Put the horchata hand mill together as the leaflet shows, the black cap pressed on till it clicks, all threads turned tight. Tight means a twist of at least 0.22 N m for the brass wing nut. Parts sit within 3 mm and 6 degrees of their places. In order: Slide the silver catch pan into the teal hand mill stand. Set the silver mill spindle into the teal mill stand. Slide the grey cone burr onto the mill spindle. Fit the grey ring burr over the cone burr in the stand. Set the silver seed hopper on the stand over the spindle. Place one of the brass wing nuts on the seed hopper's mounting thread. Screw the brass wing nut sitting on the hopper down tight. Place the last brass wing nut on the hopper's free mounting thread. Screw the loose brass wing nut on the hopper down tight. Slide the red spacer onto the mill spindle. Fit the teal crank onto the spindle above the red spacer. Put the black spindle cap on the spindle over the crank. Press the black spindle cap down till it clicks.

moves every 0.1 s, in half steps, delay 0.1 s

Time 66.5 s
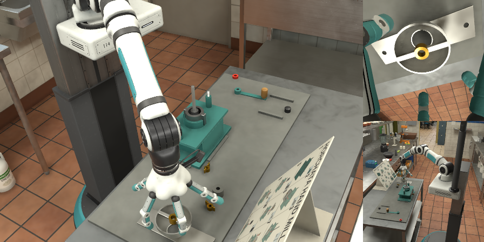C538 R478692407500600500472500404121t500432647i612463629m540555647r460556647l389464631e445582491

hold
hold
R502496504
hold
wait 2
R499508501t500503500m498497500r502497500l498500498
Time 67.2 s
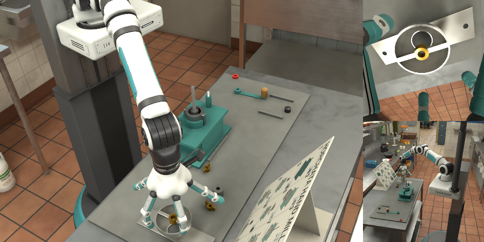C538 R478692407500600500472500404121t500432647i612463629m540555647r460556647l389464631e445581491

R497520503t500505500m497496500r503496500
R496534504499500501500m497496500r503496500
R496540504m497496500r503496500l498499498
R497534503m497496500r503496500
R497524503t500501500m497496500r503496500
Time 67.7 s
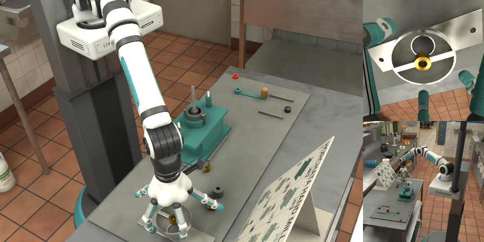C538 R478700408500600500473500404110t500436647i612463629m537551647r463551647l389464631e446585490

R497510503t500502500m497496500r503496500
Rt500503500m497496500r503496500
Rt500503500m497496500r503496500
Rt500504500m497496500r503496500
Rt500505500m497496500r503496500
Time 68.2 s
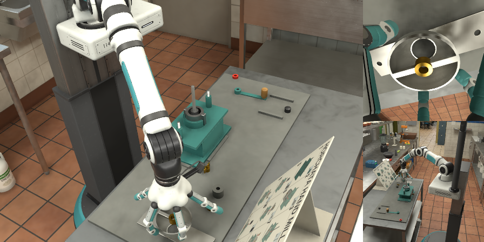C538 R477703408500600500472500404098t500440647i612463629m533545647r467545647l389464631e446587490

Rt500505500m497496500r503496500
Rt500505500m500499500r500501500
Rt500505500m500501500r500501500
Rm497497499r503497499
Rt500512498i498501502m492489498r508489498l501500501
Rt500520495i495502505m487482496r513483496l504501504
R499496501t500522494i493503506m486481495r513482495l507502506
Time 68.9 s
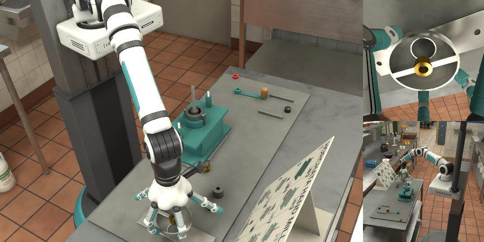C538 R477703408500600500472500404090t500446647i612463630m531543646r469543646l389464631e446587490

R499486501i493502506m487482495l507502506
R500472506500498500500i494502505l507502505
R503456520500488500500i494502505r513484496l505502504
R507442537500476500500
R513438559500460500500l504502503
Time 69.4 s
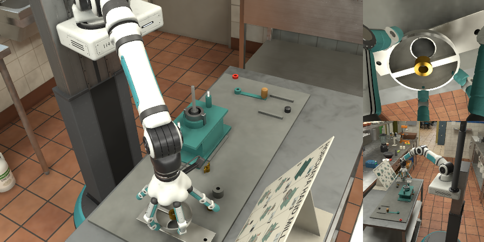C538 R478698409500600500476500403088t500447646i603467638m530542646r469542646l398467638e446582491

R518438577500448500500l502501501
R524440586500444500500
R531440584501444501500l501500500
R542444581501448501500r513484496l504501502
R549448576501452501500l505501503
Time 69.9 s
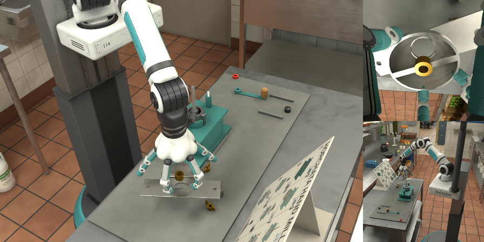C538 R484682429500600499523499403088t500447646i600468640m531542646r469542646l401468640e447560504

R558450573501454501500l505502503
R565452569501458499500
R566454567501460499500
R565454569501462501500
R552450576501462501500m486483495r514485496l502500501
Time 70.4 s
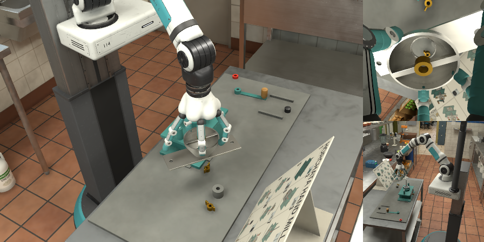C538 R500669449500600499562500421088t500447646i600468640m531542646r470542646l407470644e452548518

R535446582501462499500
R511446587501464499500
R492446588501466499500
R472448586500470500500
R456452582501474501500
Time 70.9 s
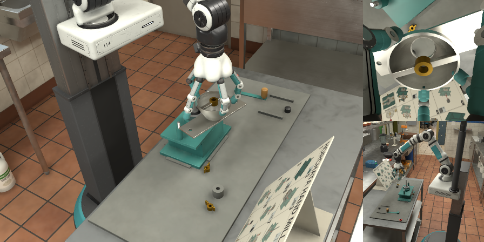C538 R508655471500600499585500448088t500447646i600468640m531542646r470542646l409470645e449536534

R449454581503474500500
R449458578503476500500
R457486564501482501500
R469518545501488501500
R485530522501492501500
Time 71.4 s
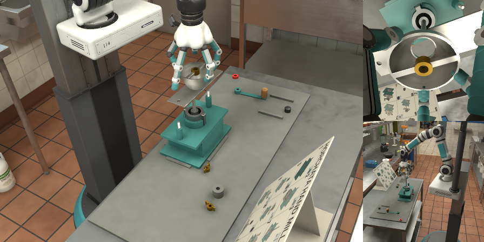C538 R496646493500600499595500469088t500447646i600468640m531542646r470542646l409470645e436525551

R495524506
R497512500
hold
hold
hold
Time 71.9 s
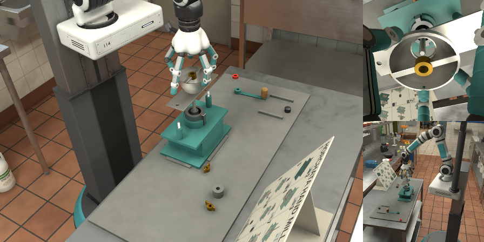C538 R495652496499600500596501472088t500447646i600468640m531542646r470542646l409470645e436526550

R496498499
hold
R494498497
R494498497
hold
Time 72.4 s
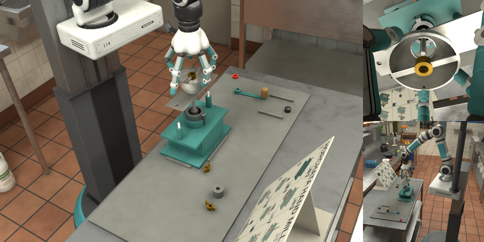C538 R495652495499600500596501472088t500447646i600468640m531542646r470542646l409470645e436526550

hold
R497508500
R497518500500502497500
R497524500
R497526500
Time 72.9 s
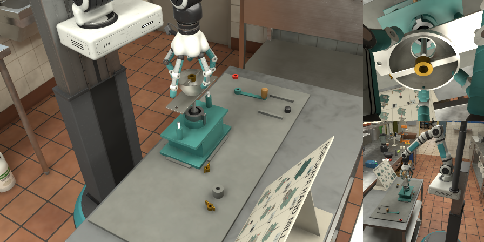C538 R494654495500600500596500471088t500447646i600468640m531542646r470542646l409470645e437526549

R497522500499500499500
R497518500
R497522500
R496526502
R497524500
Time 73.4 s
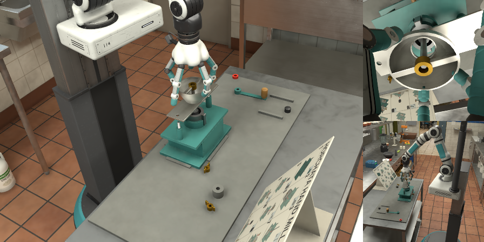C538 R494661495500600499596499471088t500447646i600468640m531542646r470542646l409470645e441528546

R497520500
R497516500
R496512502
R497506500
hold
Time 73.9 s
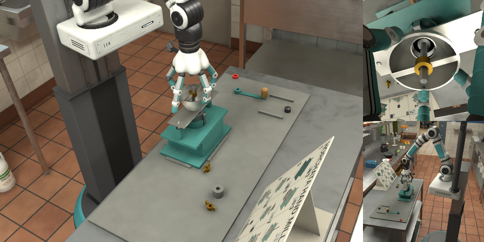C538 R494667495500600499596499471088t500447646i600468640m531542646r470542646l409470645e444530543

R497496500
hold
hold
hold
R499496501
hold
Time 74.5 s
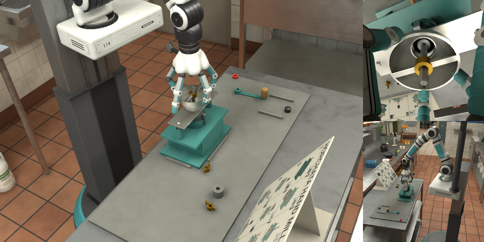C538 R494668495501600499596499471088t500447646i600468640m531542646r470542646l409470645e444530543

hold
hold
R497506500t500511498m492491498r508492498
R497512500t500499500m500500501r500500501
R497512500m500501500r500501500
R497508500r500501500
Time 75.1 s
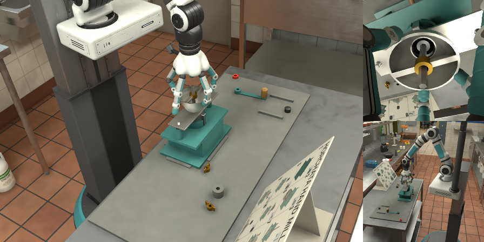C538 R495669495501600499596499471090t500446646i600468640m531542647r470543647l409470645e445530542

Rt500500499m500500499r500500499
R496502502t500499500m501501500r499501500
Rt500495500i501500499m503504500r497504500l499500499
Rt500492501i506498495m506508500r494507500l489497493
Rt500494500i509497492m504506500l487496492
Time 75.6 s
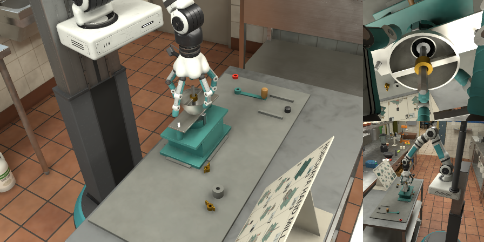C538 R495671495501600499596499471096t500444646i600468640m533545647r468545647l409470645e445531541

Ri509497493r497503500l487496492
R499496499t500502500i508497493m498498500r501498500l486495489
R499486499t500506500m496495500r504494500
R497474500t500509500m494492500r506492500
R496450502t500511500m494491500r507491500
